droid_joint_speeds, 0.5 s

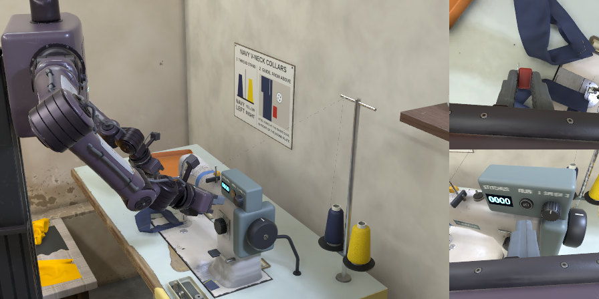R joints -2 94 -56 124 26 -1 62, 434 -258 1028, 77 48 -42, 53 -85 0, 0. L joints -8 52 -53 118 25 -72 76, 338 241 854, 39 26 -88, 55 -83 0, 19. Torso joints 862. Base. Camera 129 -1590 1724, 22 90 -38, 97 -24 -1

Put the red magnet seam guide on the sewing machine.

[0.00, 0.00, 0.00, 0.00, 0.00, 0.00, 0.00, 1.00, 1.04, -0.34, -1.47, -0.14, 0.73, -0.24, -0.24, 1.00, 0.000, 0.000, 0.000, 0.000]
